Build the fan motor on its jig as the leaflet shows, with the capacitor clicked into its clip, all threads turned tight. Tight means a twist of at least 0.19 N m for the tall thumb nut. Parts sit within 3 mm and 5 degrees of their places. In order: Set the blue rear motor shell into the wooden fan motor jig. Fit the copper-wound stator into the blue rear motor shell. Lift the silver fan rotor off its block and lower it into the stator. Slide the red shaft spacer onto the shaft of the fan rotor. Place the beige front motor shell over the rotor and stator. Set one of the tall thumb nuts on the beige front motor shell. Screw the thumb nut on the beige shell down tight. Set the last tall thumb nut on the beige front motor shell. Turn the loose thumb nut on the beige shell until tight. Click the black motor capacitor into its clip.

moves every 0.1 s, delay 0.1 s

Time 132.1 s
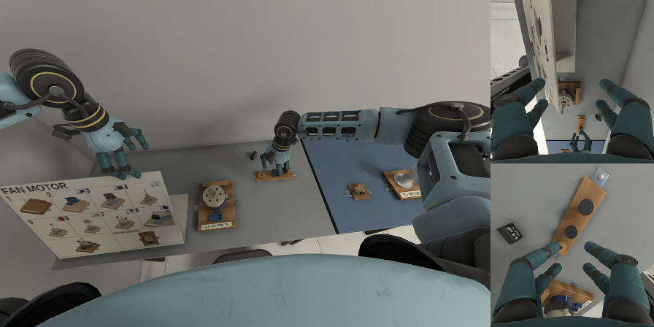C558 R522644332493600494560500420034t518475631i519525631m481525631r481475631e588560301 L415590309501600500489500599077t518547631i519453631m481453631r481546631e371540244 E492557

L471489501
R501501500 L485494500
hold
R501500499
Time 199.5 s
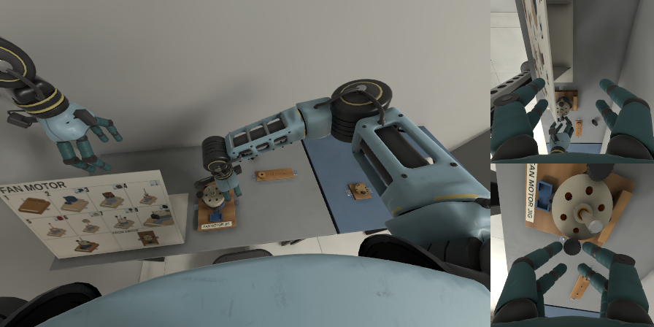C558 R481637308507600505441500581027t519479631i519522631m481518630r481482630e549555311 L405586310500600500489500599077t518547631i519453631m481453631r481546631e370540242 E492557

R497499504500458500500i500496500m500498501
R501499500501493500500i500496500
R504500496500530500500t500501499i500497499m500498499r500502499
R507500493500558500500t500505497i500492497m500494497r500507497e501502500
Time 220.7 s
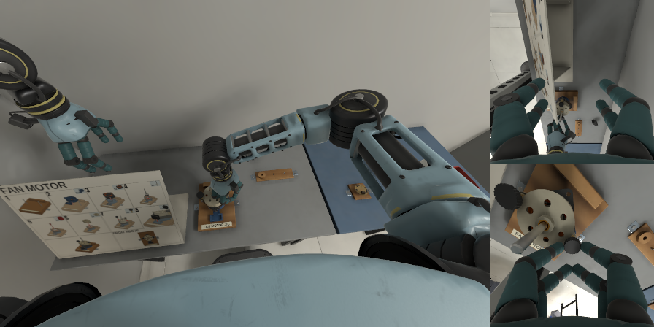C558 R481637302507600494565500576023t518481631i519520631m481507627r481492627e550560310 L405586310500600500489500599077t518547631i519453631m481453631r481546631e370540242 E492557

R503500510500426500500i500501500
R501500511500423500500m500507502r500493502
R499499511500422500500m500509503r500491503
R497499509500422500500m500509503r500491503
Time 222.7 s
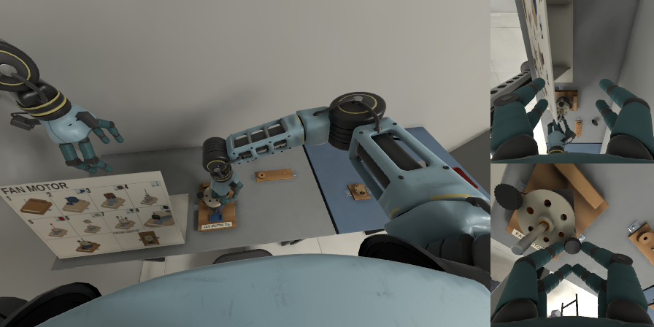C558 R481638303507600494560500580024t519481631i519520631m481508627r481492627e550561310 L405587310500600500489500599077t518547631i519453631m481453631r481546631e370540242 E492557

R504500510501425500500
R501500510500423500500m500506502r500494502
R499499510500422500500m500509503r500491503
R497499510500422500500t500499500m500510503r500490503
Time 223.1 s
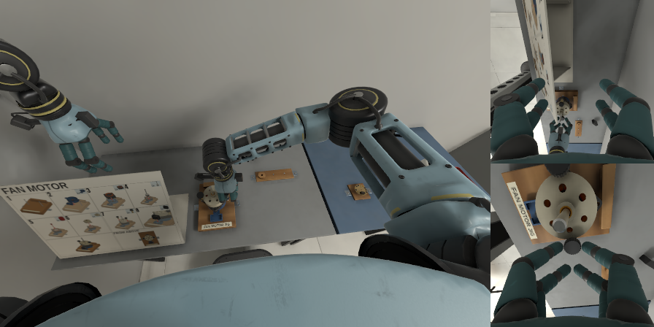C558 R482638306509600502482500598026t519480630i519521631m481511628r481488628e549558311 L405587310500600500489500599077t518547631i519453631m481453631r481546631e370540242 E492557

R495499508500426500500t500504500i500495500m500503502r500497502
R496499505500446500500
R498500502500473500500t500504501m500498501r500502501
R503500498500512500500t500500499i500497499m500498500r500501500
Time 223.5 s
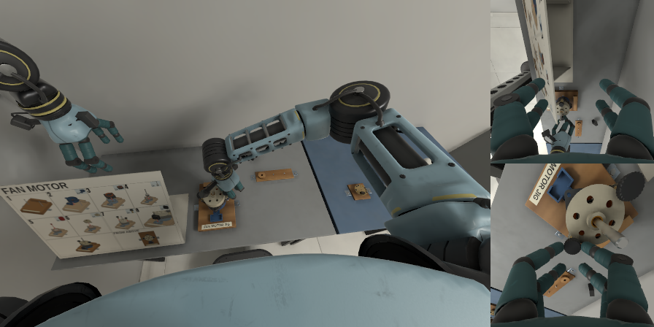C558 R480638309505600507422500563022t519482631i519520631m481517630r481483630e549556311 L405587310500600500489500599077t518547631i519453631m481453631r481546631e370540242 E492557

R506500494500545500500t500504499i500491497m500493498r500506498
R507500491500567500500t500508496i500486494m500488495r500511495
R506500489500576500500t500508497r500511495
R504499488500578500500t500509497i500484494m500491496r500510496
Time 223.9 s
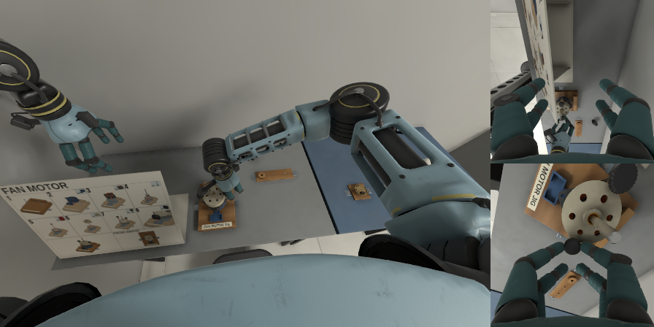C558 R481638308507600505445500584020t519482630i519518631m481512629r481488629e549557311 L405587310500600500489500599077t518547631i519453631m481453631r481546631e370540242 E492557

R502499487500579500500i500485495r500505499e503506500
R499499488500579500500
R497499488500575500500
R498499492500554500500
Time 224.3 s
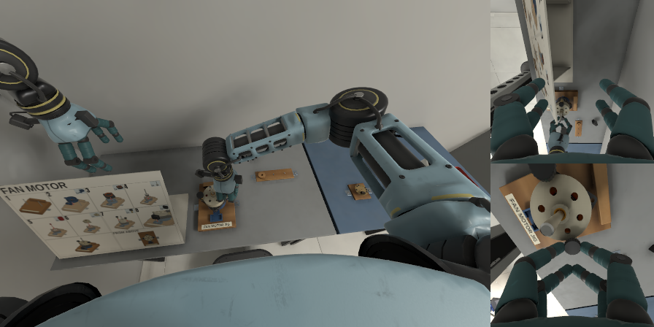C558 R482637303508600496540500592019t519483630i519518631m481506627r481493627e550559310 L405586310500600500489500599077t518547631i519453631m481453631r481546631e371540242 E492557

hold
R501499497500511500500
hold
hold
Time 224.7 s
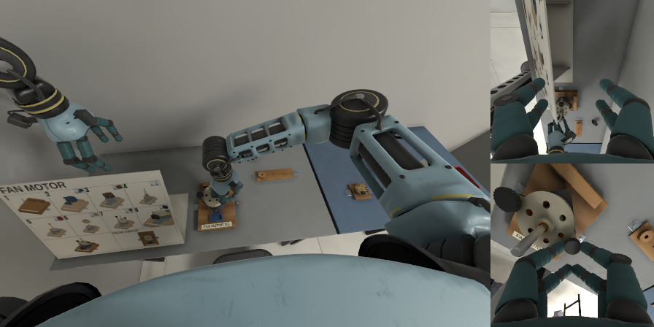C558 R481637302506600494570500571019t519483630i519518631m481506627r481493627e551560310 L405586310500600500489500599077t518547631i519453631m481453631r481546631e371540242 E492557

hold
Rt500504499i500492498m500498500r500502500
R502499499500494500500t499500500i500500499m500499500r500499500
R504499502500474500500t500498500i500502500m500502500r500498500
R506500505500451500500t500496500i500503500m500503500r500496500
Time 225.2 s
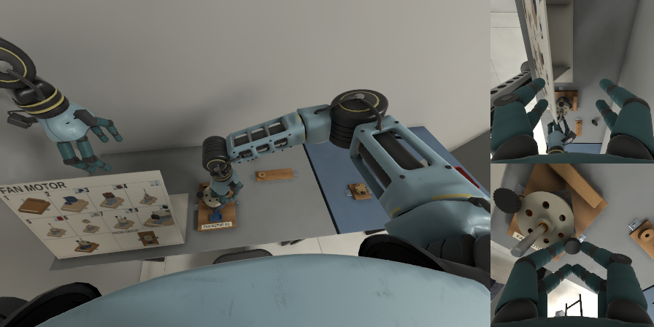C558 R481637302507600494569500573021t519482631i519520631m481507628r481493628e550560310 L405586310500600500489500599077t518547631i519453631m481453631r481546631e371540242 E492557

R506500508500433500500m500503500r500497500
R504500510500425500500t500498500
R501499511500422500500t500501500
R498499511500422500500t500501500m500507502r500493502
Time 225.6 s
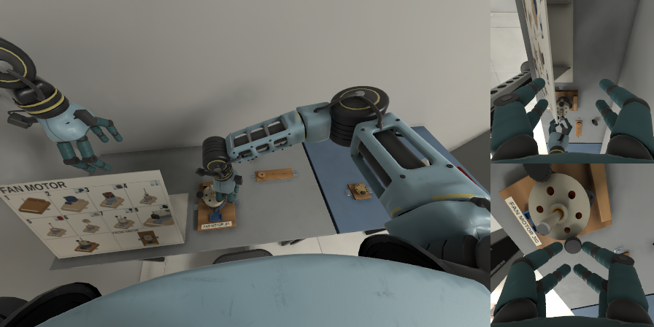C557 R482637305509600498514500599027t519479631i519522631m481510628r481490628e550558311 L405586310500600500489500599077t518547631i519453631m481453631r481546631e370540242 E492557

R496499509500422500500m500509502r500491502
R495499508500426500500t500504501i500495500m500505503r500495503
R496499506501446500500m500502502
R499500502500473500500i500495500
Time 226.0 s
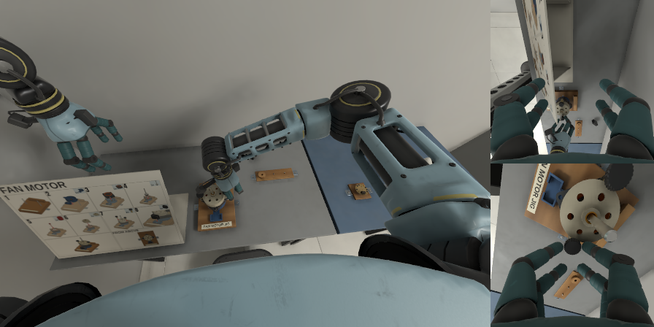C558 R481637309506600506427500568023t519481631i519520631m481516630r481483630e549555311 L405586310500600500489500599077t518547631i519453631m481453631r481546631e370540242 E492557

R503500498500513501500t500502499i500495498m500498499r500503499
R506500494500545501500t500506497i500490496m500492497r500508497
R507500491500567500500t500509496i500485494m500488495r500513495
R506500489500575500500r500511496e499507499
